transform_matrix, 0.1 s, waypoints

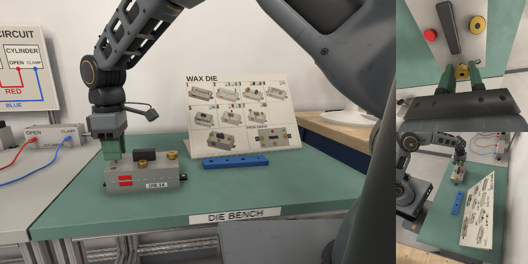R 357 432 87, 0 0 -100, -99 -11 0, 29. Base. Camera -90 234 276, 95 -2 -30, -2 -100 -1
matrix: 0.106 -0.994 -0.004 0.357 -0.994 -0.106 0.002 0.432 -0.003 0.004 -1.000 0.087; gripper: 0.029
base: 0.000 0.000 0.000

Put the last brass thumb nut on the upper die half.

matrix: 0.106 -0.994 -0.004 0.357 -0.994 -0.106 0.002 0.432 -0.003 0.003 -1.000 0.088; gripper: 0.000
